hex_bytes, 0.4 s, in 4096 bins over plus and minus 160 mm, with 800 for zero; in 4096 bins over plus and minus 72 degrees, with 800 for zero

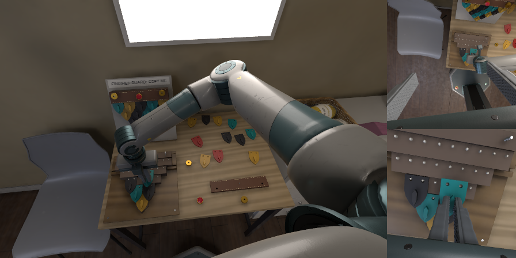R -187 694 319, 1 100 0, 99 -1 12, 9. L -361 79 376, 0 100 0, 93 0 37, 128. Base. Head -21 50. Camera 769, 0 77 64, 100 0 0

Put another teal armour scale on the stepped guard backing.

7D77688A3800800800FFF8007F7801800800800000800800800800800
